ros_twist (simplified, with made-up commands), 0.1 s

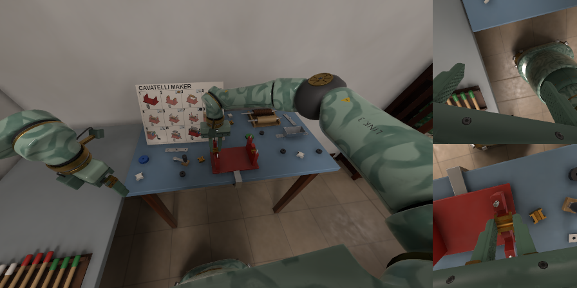R 534 -87 118, -17 3 -98, 6 100 2, 24. L 392 259 193, 1 -1 -100, -50 -87 1, 110. Base. Camera 145 -15 586, 66 -13 -74, -19 -98 0

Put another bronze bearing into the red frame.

right_twist: {linear: {x: 0.005, y: -0.001, z: 0.000}, angular: {x: 0.00, y: 0.01, z: 0.11}}
right_gripper: {position: 0.001}
left_twist: {linear: {x: 0.000, y: 0.000, z: 0.000}, angular: {x: 0.00, y: 0.00, z: 0.00}}
left_gripper: {position: 0.110}
cmd_vel: {linear: {x: 0.000, y: 0.000}, angular: {z: 0.00}}
